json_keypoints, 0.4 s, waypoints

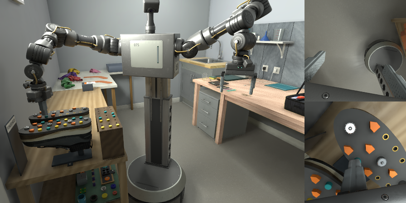R 623 -356 212, 0 1 -100, -99 -16 0, 0. L 366 516 328, 0 0 -100, 0 -100 0, 110. Base. Camera 1236 421 569, -89 -31 -34, -33 95 -1
{"right": {"points": [622.8, -356.7, 332.3, 633.1, -354.4, 212.4, 613.3, -357.7, 212.3]}, "left": {"points": [366.3, 515.9, 448.4, 366.2, 450.9, 328.4, 366.2, 580.9, 328.3]}, "base": [0.0, 0.0, 0.000]}

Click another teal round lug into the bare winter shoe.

{"right": {"points": [594.0, -299.3, 336.7, 615.1, -295.6, 216.8, 573.5, -301.5, 216.7]}, "left": {"points": [366.0, 515.9, 448.3, 366.0, 450.8, 328.3, 366.0, 580.8, 328.3]}, "base": [0.1, 0.0, 0.000]}
